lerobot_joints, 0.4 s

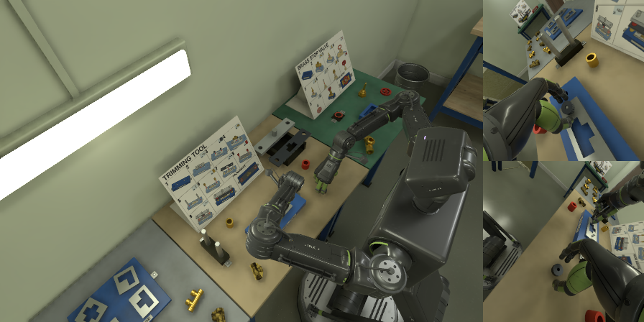R joints 80 66 -98 129 91 -45 -24, 322 -145 41, -1 -1 -100, 13 99 -1, 46, tips 15 16 124, 24 77 126, 6 78 125, -10 40 66, -21 39 60. L joints 97 20 -112 106 80 -105 162, 432 138 58, 0 0 -100, -21 -98 0, 36, tips 15 -21 124, 23 -72 125, 6 -73 125, -10 -40 66, -21 -39 59. Torso joints 446. Base. Camera 167 585 1143, 39 -47 -79, -82 -58 -6
{"right_j1.pos": 80.3, "right_j2.pos": 65.8, "right_j3.pos": -98.4, "right_j4.pos": 129.4, "right_j5.pos": 90.8, "right_j6.pos": -45.2, "right_j7.pos": -24.5, "right_grip.pos": 48, "right_thumb_x.pos": 15.1, "right_thumb_y.pos": 16.2, "right_thumb_z.pos": 124.5, "right_index_x.pos": 23.9, "right_index_y.pos": 77.2, "right_index_z.pos": 125.5, "right_middle_x.pos": 6.0, "right_middle_y.pos": 77.7, "right_middle_z.pos": 125.5, "right_ring_x.pos": -10.0, "right_ring_y.pos": 39.8, "right_ring_z.pos": 65.6, "right_little_x.pos": -21.1, "right_little_y.pos": 38.7, "right_little_z.pos": 59.8, "left_j1.pos": 97.4, "left_j2.pos": 20.4, "left_j3.pos": -112.0, "left_j4.pos": 105.8, "left_j5.pos": 80.1, "left_j6.pos": -104.6, "left_j7.pos": 162.4, "left_grip.pos": 38, "left_thumb_x.pos": 15.2, "left_thumb_y.pos": -21.4, "left_thumb_z.pos": 124.1, "left_index_x.pos": 23.4, "left_index_y.pos": -72.0, "left_index_z.pos": 125.4, "left_middle_x.pos": 6.1, "left_middle_y.pos": -72.8, "left_middle_z.pos": 124.9, "left_ring_x.pos": -9.8, "left_ring_y.pos": -40.1, "left_ring_z.pos": 65.9, "left_little_x.pos": -21.3, "left_little_y.pos": -39.3, "left_little_z.pos": 59.5, "t1.pos": 446.3, "forward.pos": 0.0, "left.pos": 0.0, "turn_left.pos": 0.0}

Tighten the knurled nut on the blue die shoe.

{"right_j1.pos": 80.3, "right_j2.pos": 65.8, "right_j3.pos": -98.4, "right_j4.pos": 129.4, "right_j5.pos": 90.9, "right_j6.pos": -45.2, "right_j7.pos": -24.6, "right_grip.pos": 48, "right_thumb_x.pos": 15.1, "right_thumb_y.pos": 16.4, "right_thumb_z.pos": 124.5, "right_index_x.pos": 23.9, "right_index_y.pos": 77.3, "right_index_z.pos": 125.6, "right_middle_x.pos": 6.0, "right_middle_y.pos": 77.5, "right_middle_z.pos": 125.4, "right_ring_x.pos": -10.3, "right_ring_y.pos": 40.2, "right_ring_z.pos": 66.1, "right_little_x.pos": -21.5, "right_little_y.pos": 38.4, "right_little_z.pos": 60.5, "left_j1.pos": 98.3, "left_j2.pos": 20.5, "left_j3.pos": -113.1, "left_j4.pos": 106.3, "left_j5.pos": 79.8, "left_j6.pos": -103.3, "left_j7.pos": 160.7, "left_grip.pos": 28, "left_thumb_x.pos": 15.2, "left_thumb_y.pos": -25.4, "left_thumb_z.pos": 124.1, "left_index_x.pos": 23.4, "left_index_y.pos": -67.0, "left_index_z.pos": 125.4, "left_middle_x.pos": 6.1, "left_middle_y.pos": -68.8, "left_middle_z.pos": 124.9, "left_ring_x.pos": -9.8, "left_ring_y.pos": -40.5, "left_ring_z.pos": 65.9, "left_little_x.pos": -21.2, "left_little_y.pos": -39.4, "left_little_z.pos": 59.5, "t1.pos": 446.3, "forward.pos": 0.0, "left.pos": 0.1, "turn_left.pos": 0.0}
